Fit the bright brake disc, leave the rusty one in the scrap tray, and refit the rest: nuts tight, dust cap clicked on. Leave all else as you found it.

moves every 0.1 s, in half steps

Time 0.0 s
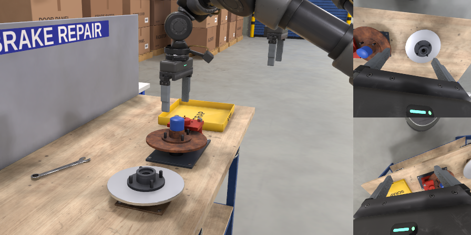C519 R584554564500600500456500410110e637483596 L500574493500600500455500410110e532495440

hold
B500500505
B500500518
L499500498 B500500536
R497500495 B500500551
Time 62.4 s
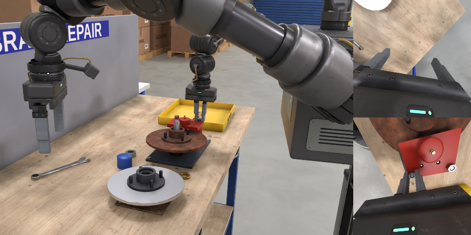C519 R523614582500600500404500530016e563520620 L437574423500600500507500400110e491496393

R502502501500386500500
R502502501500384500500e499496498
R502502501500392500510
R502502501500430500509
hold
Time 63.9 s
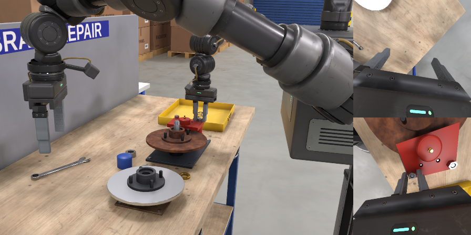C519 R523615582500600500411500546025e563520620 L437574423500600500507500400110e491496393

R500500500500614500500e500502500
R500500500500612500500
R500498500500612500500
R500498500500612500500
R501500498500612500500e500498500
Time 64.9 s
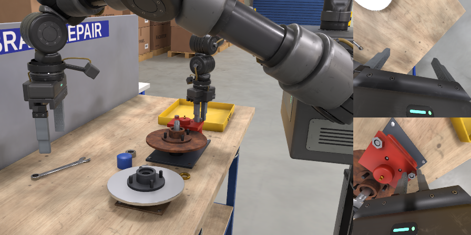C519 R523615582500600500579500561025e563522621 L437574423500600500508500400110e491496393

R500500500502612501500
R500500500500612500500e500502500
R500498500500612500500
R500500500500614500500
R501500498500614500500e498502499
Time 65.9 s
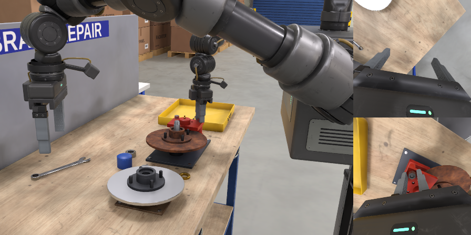C519 R523614582500600500525500403025e563523621 L437574423500600500507500400110e492496393

R500498500498552499500e502498501
R500498500500524500500
hold
R501498498
R501498498500500500475
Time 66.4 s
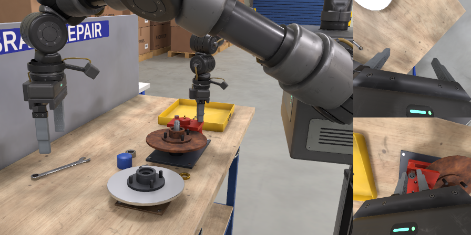C519 R523614582500600500509500400025e563523621 L437574423500600500508500400110e491496393

R500500500
hold
hold
hold
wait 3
R501500498500454500500
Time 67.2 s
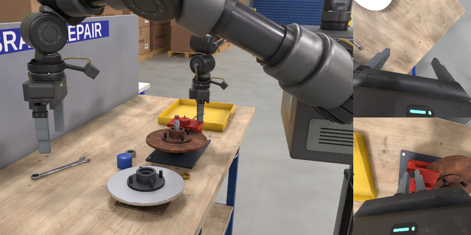C519 R523614582500600500509500400016e563523621 L437574423500600500507500400110e491496393

R501500498500408500500
R501500498500386500500e499494498
R501500498500384500500
R501500498500382500500
R501500498500384500500e498498499
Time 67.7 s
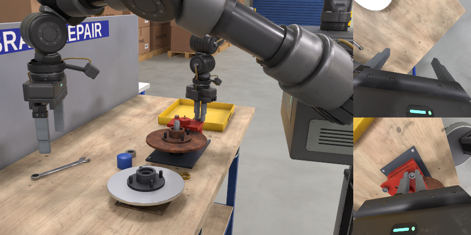C519 R523614582500600500579500439016e563522621 L437574423500600500507500400110e492496393

R501500498500386500500
R501500498500384500500
R501500498500384500500e499496498
R501500498500384500500
R501502498500384500500
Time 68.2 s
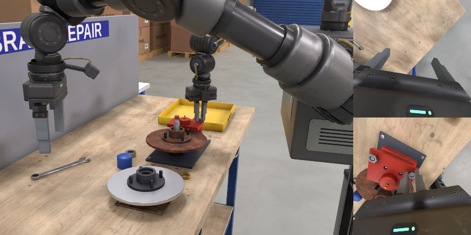C519 R523614582500600500589500545016e563521621 L437574423500600500507500400110e492496393

R501502498500384500500e498496499
R501502498500384500500
R501502498500384500500
R501502498500384500500e500498500
R501502498500384500500
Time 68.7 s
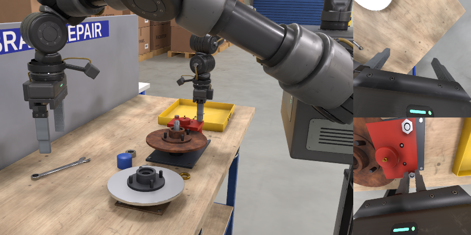C519 R523614582500600500507500600016e563521621 L437574423500600500507500400110e491496393

R501502498500384500500
R501502498500384500500e500494500
R501502498500384500500
R501502498500386500500
R501502498500384500500
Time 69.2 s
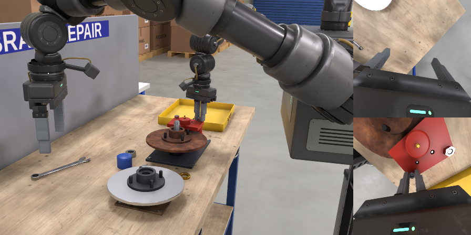C519 R523614582500600500418500558016e563520620 L437574423500600500507500400110e491496393

R501502498500384500500e500496500
R501502498500384500500
R501502498500384500500
R501502498500384500500e500498500
R501502498500392500510
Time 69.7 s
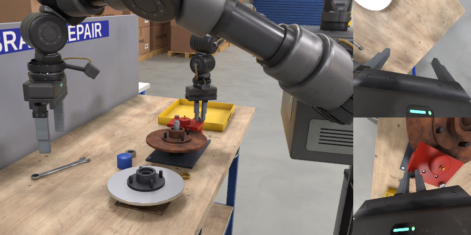C519 R523614582500600500408500460016e563519620 L437574423500600500507500400110e492496393

R501502498500430500509
hold
R500502500500494500500
hold
hold
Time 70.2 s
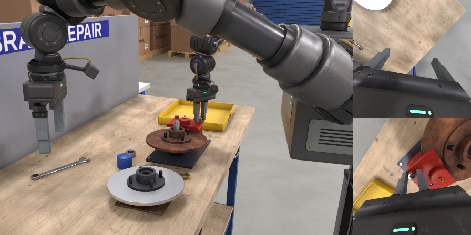C519 R523614582500600500426500433025e563520620 L437574423500600500508500400110e492496393

hold
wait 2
R500500500500544500500
R500500500500588500500e500498500
R500500500500610500500
R500498500500612500500
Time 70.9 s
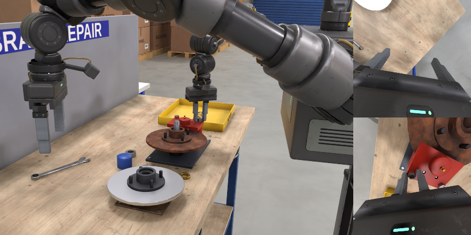C519 R523614582500600500403500477025e563520620 L437574423500600500507500400110e492496393

R502500501500610500500e500500500
R500500500500610500500
R500500500500612500500
R500500500500612500500
R500500500500610500500e500502500
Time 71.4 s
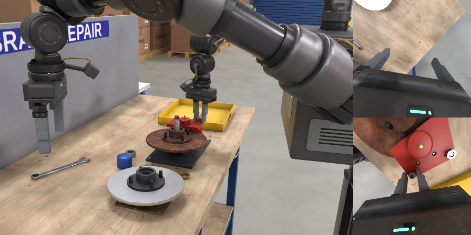C519 R523614582500600500427500568025e563521620 L437574423500600500507500400110e491496393

R500498500500610500500
R501498498500612500500
R501500498500612500500e500500500
R500500500500610500500
R500500500500610500500
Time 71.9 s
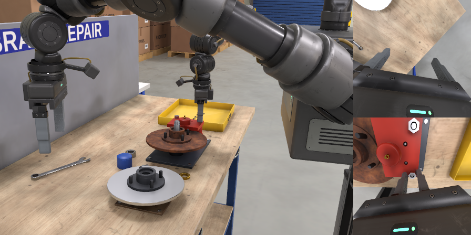C519 R523614582500600500516500599025e563521621 L437574423500600500508500400110e491496393

R500500500500610500500e500502500
R502500501500610500500
R500500500500612500500
R502500501500612500500e499500498
R500500500501610498500
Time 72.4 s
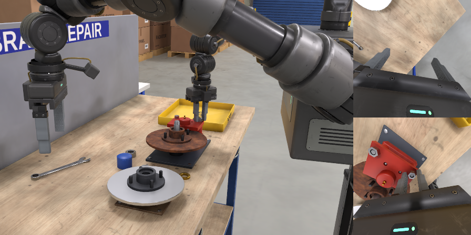C519 R523614582500600500591500541025e563522621 L437574423500600500507500400110e491496393

R500498500500610500500
R500500500500610500500
R500500500500610500500e500500500
R500500500500612500500
R501500498500610500500
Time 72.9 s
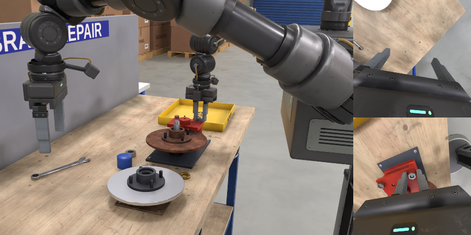C519 R523614582500600500590500455025e563522621 L437574423500600500508500400110e491496393

R501500498500612500500
R500500500500606500500e500496500
R500498500500580500500
R500496500500552500500
R500496500498524499500
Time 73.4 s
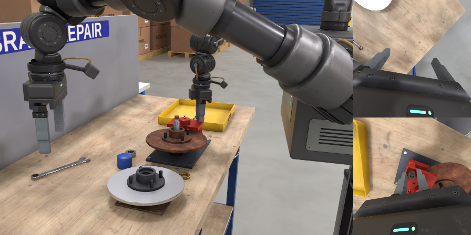C519 R523614582500600500523500403025e563522621 L437574423500600500507500400110e491496393

hold
R500500500500500500500
R500500500500500500475
hold
hold
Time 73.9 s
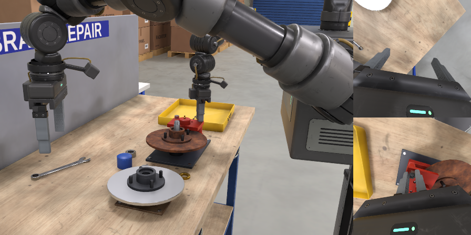C519 R523614582500600500519500402016e564522621 L437574423500600500507500400110e491496393

hold
hold
hold
R500500500500456500500
R500500500500410500500
R500500500500388500500e497494497
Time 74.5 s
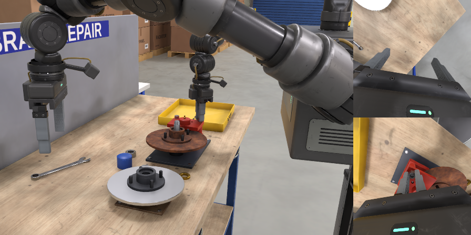C519 R523614582500600500548499412016e563523621 L437574423500600500507500400110e491496393

R500500500500388500500
R500500500500388500500
R500500500500386500500
R500500500499386502500e501494498
R500500500499386502500
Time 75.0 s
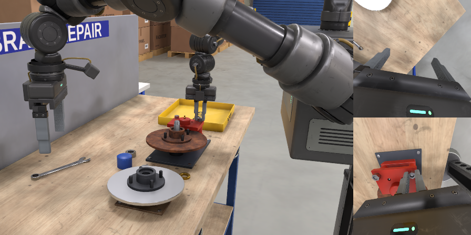C519 R523614582500600500600500493016e563521621 L437574423500600500507500400110e491496393

R500502500500386500500
R500502500500388500500
R500502500499388502500e502500501
R500502500499386502500
R500502500500386500500
